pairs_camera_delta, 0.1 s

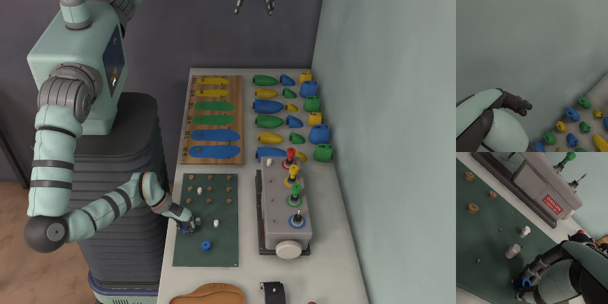R -133 230 1208, 0 72 70, 96 19 -19, 8, tips 13 29 106, 21 48 107, 6 50 106. L 75 -416 1183, 0 72 70, -100 -1 1, 81, tips 13 10 103, 18 -89 104, 3 -90 105. Base. Camera 1873, 0 -72 -70

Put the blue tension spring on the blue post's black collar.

R: position x=+1 y=-12 z=-13 grip=-8 thumb thumb_x=+1 thumb_y=+8 thumb_z=-3 index index_x=-1 index_y=-3 index_z=-2 middle middle_x=-1 middle_y=-2 middle_z=-2 | L: position x=+0 y=+0 z=+0 | base forward=+0 left=+0 turn_left=+0.0
